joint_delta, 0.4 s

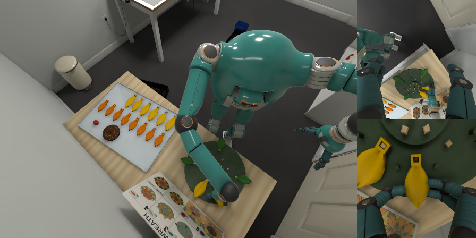R joints 97 29 -81 60 -94 76 123, 598 -47 800, 4 1 -100, -33 95 0, 40, tips 0 -29 129, 12 28 130, -12 28 130. L joints 120 86 -75 128 -64 93 90, 359 223 1059, 0 1 -100, 93 36 0, 126, tips 0 75 145, 12 -74 147, -12 -74 147. Torso joints 439. Base. Camera 640 -198 1711, -40 -14 -90, -24 97 -5

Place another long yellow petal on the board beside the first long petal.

R495498498497498495499485t500503499i500498499m500497499 B500500500
